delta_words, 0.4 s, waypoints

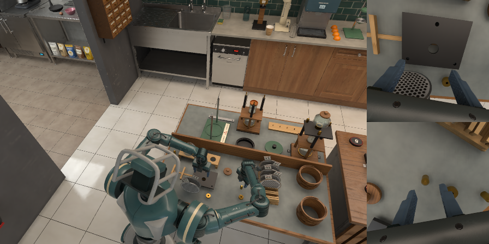R 319 1399 761, 0 100 0, 49 0 -87, 41. L 53 1356 819, 0 100 0, 91 0 -42, 79. Base. Camera 1480, -4 73 69, 100 5 0

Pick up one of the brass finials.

R right 6 down 9 away 5 tipaway 0 L right 62 down 55 near 2 ccw 6 open 4 B500500500
